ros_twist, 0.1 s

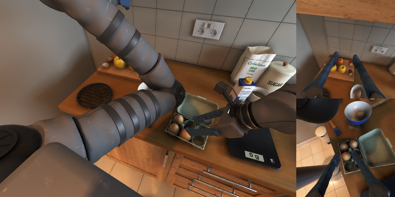R 392 12 1010, 9 57 -81, 99 -16 0, 41. L 519 378 1312, 91 27 -32, 25 -96 -8, 50. Camera 90 37 1426, 60 32 -73, 47 -88 0

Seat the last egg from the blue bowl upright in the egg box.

right_twist: {linear: {x: 0.000, y: 0.000, z: 0.000}, angular: {x: 0.00, y: 0.00, z: 0.00}}
right_gripper: {position: 0.041}
left_twist: {linear: {x: 0.030, y: -0.101, z: -0.041}, angular: {x: 0.00, y: 0.00, z: 0.00}}
left_gripper: {position: 0.050}
